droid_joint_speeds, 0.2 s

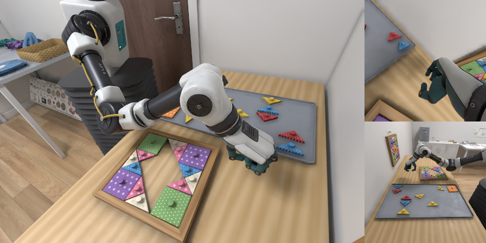R joints 46 43 84 37 -84 5, 596 -515 70, 0 1 -100, 98 -18 0, 11, tips 17 29 106, 17 65 107, 7 44 74, -10 41 66, -21 39 60. Torso joints 191. Base. Camera 510 -783 440, -17 74 -65, 98 13 -11

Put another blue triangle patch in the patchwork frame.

[0.83, -0.67, -1.04, -0.72, 0.17, -0.45, 0.89, 0.000, 0.000, 0.000, 0.000, 0.000, 0.000, 0.000, 0.000, 0.000, 0.000, 0.000, 0.000, 0.000, 0.000, 0.000, 0.000, 0.000, 0.000, 0.00]
